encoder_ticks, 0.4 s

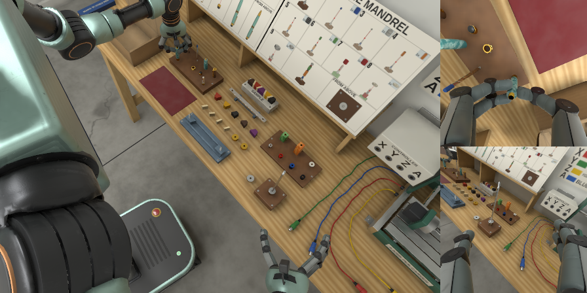R joints -41 58 102 -14 25 119, 409 -351 194, 75 55 -36, 66 -65 38, 126, tips 0 -75 146, 12 74 147, -12 74 147. L joints 17 23 69 21 -84 -30, 506 426 70, 5 2 -100, -93 37 -4, 5, tips 0 12 129, 12 -10 131, -12 -10 130. Torso joints 931. Base. Camera 170 -336 927, 27 35 -90, 84 -54 4
1581,2706,3207,1883,2328,3404,126,0,-75,146,12,74,147,-12,74,147,2239,2314,2829,2292,1092,1711,5,0,12,129,12,-10,131,-12,-10,130,931,0,0,2048

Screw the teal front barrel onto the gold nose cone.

1581,2707,3208,1885,2328,3402,126,0,-75,146,12,74,147,-12,74,147,2235,2304,2845,2262,1084,2131,1,0,11,128,12,-8,130,-12,-8,130,931,0,0,2048
